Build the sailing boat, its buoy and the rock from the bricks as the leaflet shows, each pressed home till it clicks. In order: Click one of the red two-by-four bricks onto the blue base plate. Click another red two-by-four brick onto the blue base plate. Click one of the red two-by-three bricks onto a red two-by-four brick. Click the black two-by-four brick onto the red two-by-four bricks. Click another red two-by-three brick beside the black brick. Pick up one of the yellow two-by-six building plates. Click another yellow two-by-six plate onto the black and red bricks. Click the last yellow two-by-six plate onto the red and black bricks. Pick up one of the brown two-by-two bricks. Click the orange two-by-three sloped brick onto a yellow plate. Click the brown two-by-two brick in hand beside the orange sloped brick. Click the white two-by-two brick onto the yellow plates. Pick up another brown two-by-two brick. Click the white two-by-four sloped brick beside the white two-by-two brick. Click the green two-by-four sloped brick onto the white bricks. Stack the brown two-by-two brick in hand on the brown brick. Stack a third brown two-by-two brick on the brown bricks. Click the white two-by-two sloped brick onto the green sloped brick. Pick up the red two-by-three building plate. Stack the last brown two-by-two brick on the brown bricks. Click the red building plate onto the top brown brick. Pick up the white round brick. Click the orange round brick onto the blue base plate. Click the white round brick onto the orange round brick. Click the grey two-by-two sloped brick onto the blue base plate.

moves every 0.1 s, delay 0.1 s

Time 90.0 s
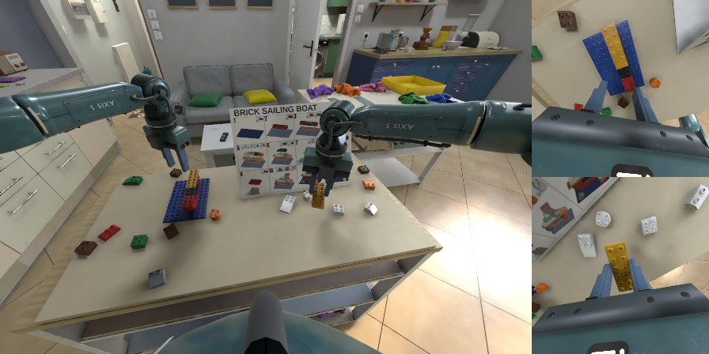C540 R537598345500600501597500476030e597529298 L434588363499600500591501458046e401532298 E500540

B499516559
B499518565
B499518568
B499517565
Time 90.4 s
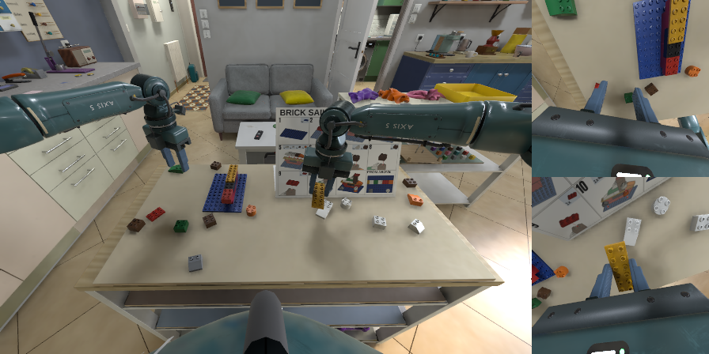C540 R537598345500600501597500476030e599529297 L434588363499600500591501458046e403532299 E500540

B499515558
B499512547
B499508534
B500504518
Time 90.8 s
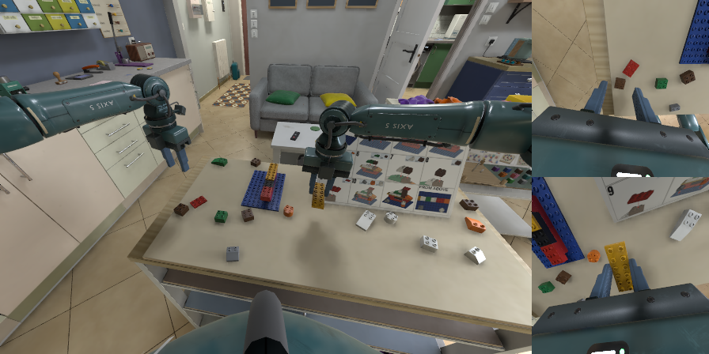C540 R537598345501600501597500476030e596529299 L434588363500600500591500458046e400532297 E500540

R501500500500500501500
hold
hold
L499500500
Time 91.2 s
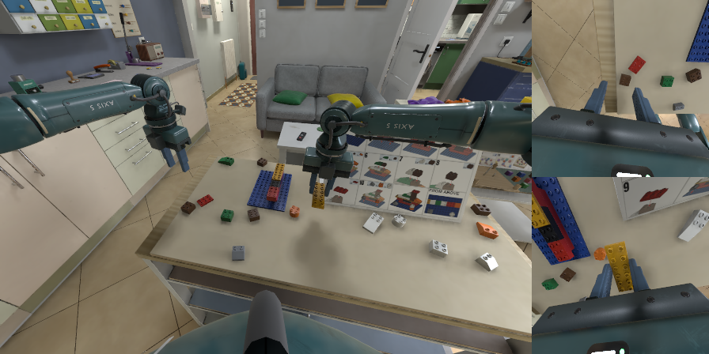C540 R537598345500600501597500476030e596529299 L434588363500600500591501458046e399532296 E500540

hold
hold
R499500500 L500501500
R494501503 L500505497
R486502507 L501512494
